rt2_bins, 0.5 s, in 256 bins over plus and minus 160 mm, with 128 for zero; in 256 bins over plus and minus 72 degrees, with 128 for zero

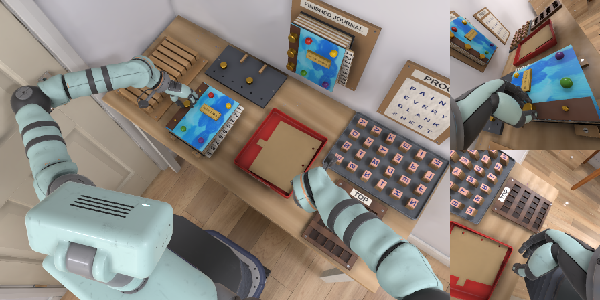R 393 -160 162, 29 64 -71, -28 -65 -71, 20, tips 13 23 104, 20 56 105, 5 56 105. L 483 281 61, -1 2 -100, -55 84 2, 14, tips 16 -27 104, 20 -53 105, 5 -55 105. Base. Camera 163 -223 1029, 24 29 -92, 54 -83 -12

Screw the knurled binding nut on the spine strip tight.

0 128 128 128 128 128 128 191 128 128 128 128 128 128 128 128 128 128 128 128 127 128 25 251 126 138 133 129 123 130 128 124 131 128 128 128
